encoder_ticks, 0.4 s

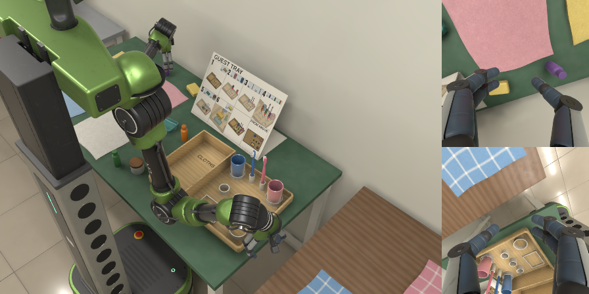R joints 82 4 129 34 -105 140, 195 -590 182, 0 0 -100, -91 42 0, 54, tips 0 -36 146, 12 35 146, -12 35 146. L joints 12 25 92 -29 -89 -137, 617 390 147, -1 0 -100, 48 88 -1, 53, tips 0 36 146, 12 -35 147, -12 -35 147. Torso joints 612. Base. Camera -362 -972 1312, 49 49 -72, 72 -70 0
2979,2092,3511,2435,857,3642,54,0,-36,146,12,35,146,-12,35,146,2186,2331,3096,1716,1036,484,53,0,36,146,12,-35,147,-12,-35,147,612,0,0,2048

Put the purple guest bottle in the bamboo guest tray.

2980,2092,3512,2435,857,3642,54,0,-36,146,12,35,146,-12,35,146,2254,2451,2873,1700,1117,563,56,0,37,146,12,-36,147,-12,-36,147,612,0,0,2048
